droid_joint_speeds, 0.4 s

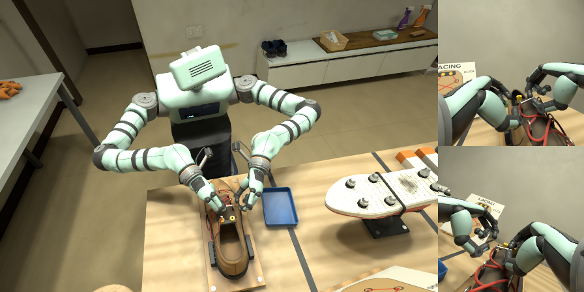R joints 112 54 -57 96 51 -59 100, 752 -6 141, 49 52 -70, 82 0 57, 0, tips 14 30 90, 16 43 92, 6 36 57. L joints 113 62 -64 96 55 -42 107, 751 28 139, 37 -71 -60, -89 -8 -46, 10, tips 14 -23 91, 15 -56 92, 6 -36 62. Torso joints 24. Base. Camera 1032 -52 705, -67 10 -74, 21 98 -6

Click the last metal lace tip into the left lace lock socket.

[0.20, 0.37, 0.03, 0.02, 0.68, -0.12, -0.37, 1.00, 0.000, 0.000, 0.000, 0.000, 0.000, 0.000, 0.000, 0.000, 0.000, 0.13, 0.08, -0.03, 0.00, 0.26, -0.02, -0.18, 0.87, 0.000, 0.000, 0.000, 0.000, 0.000, 0.000, 0.000, 0.000, 0.000, 0.000, 0.000, 0.000, 0.000]
